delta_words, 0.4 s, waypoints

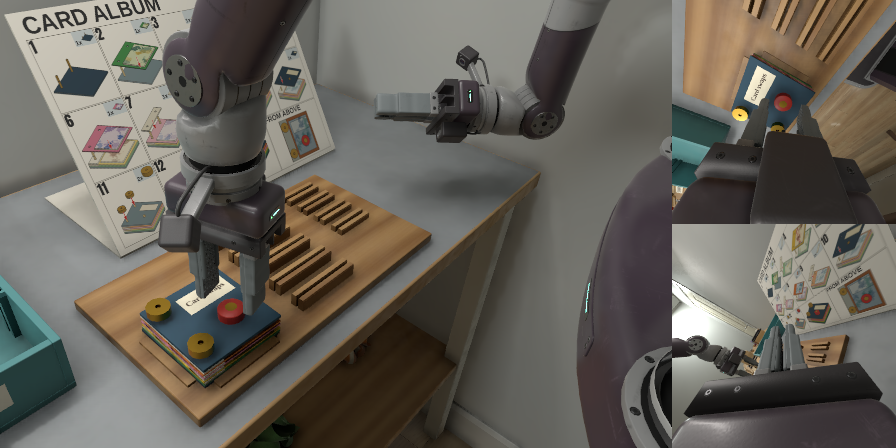R 87 302 703, -100 0 -9, -6 70 71, 8. L -80 370 393, -1 100 0, 93 1 -38, 42. Base. Camera 450, 4 59 81, 100 -7 0

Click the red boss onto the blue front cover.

R right 0 tipaway 0 open 1 L right 18 up 53 near 15 tipaway 0 B500500500
